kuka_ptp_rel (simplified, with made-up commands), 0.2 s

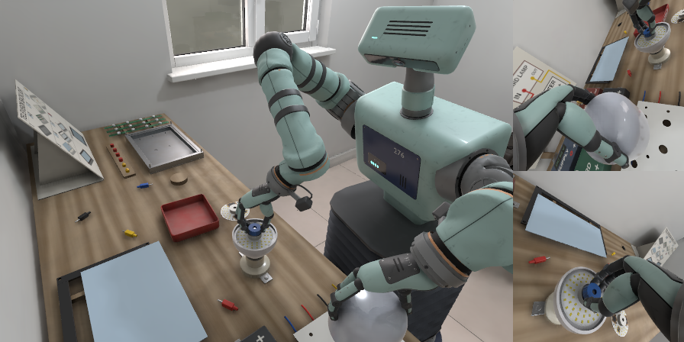R joints 139 29 -107 102 -119 94 -81, 504 17 124, 0 1 -100, 87 -50 0, 19, tips 13 23 104, 19 55 105, 4 53 105. L joints 35 83 13 128 121 -103 57, 448 300 193, 0 0 -100, -91 41 0, 81, tips 14 13 102, 18 -89 104, 4 -89 106. Torso joints 144. Base. Camera 696 475 591, -33 -77 -54, -92 39 0

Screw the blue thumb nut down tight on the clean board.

R: PTP_REL {A1 0.11, A2 -6.21, A3 -1.37, A4 -10.55, A5 6.74, A6 11.54, A7 7.09}
R: GRIP(4.0)
L: PTP_REL {A1 0.09, A2 0.05, A3 -0.09, A4 0.04, A5 0.00, A6 0.02, A7 0.07}
L: GRIP(74.5)
